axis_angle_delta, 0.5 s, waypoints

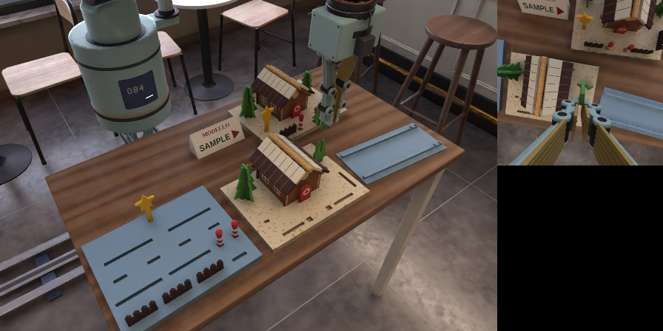R 810 227 195, 0 -1 -100, -2 100 -1, 6. Base. Camera 1289 -324 723, -59 40 -70, 57 82 -1

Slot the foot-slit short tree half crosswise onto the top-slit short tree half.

position: -0.1 1.1 -6.7; rotation: 0.48 -0.10 -0.87 2.0; gripper: 0.7
base: 0.0 0.0 0.0
